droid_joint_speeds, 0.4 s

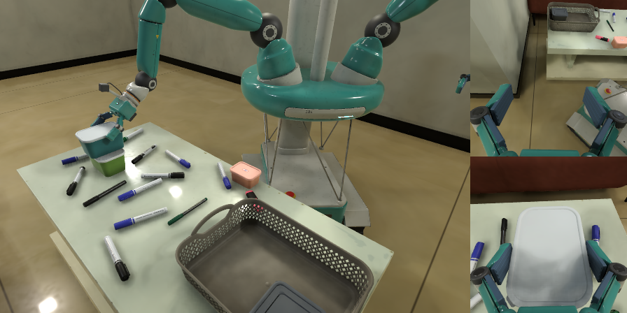R joints 83 44 103 135 45 10, 250 -745 133, 59 -58 -55, -70 -71 0, 96. L joints 63 18 123 54 62 26, 352 373 291, 59 -64 -50, -73 -68 1, 96. Torso joints 299. Camera 1078 -337 562, -84 3 -54, 3 100 0

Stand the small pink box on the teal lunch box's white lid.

[0.03, -0.15, 0.14, -0.04, 0.00, 0.03, 0.00, 0.00, 0.00, 0.00, 0.00, 0.00, 0.00, 0.00, 0.000]
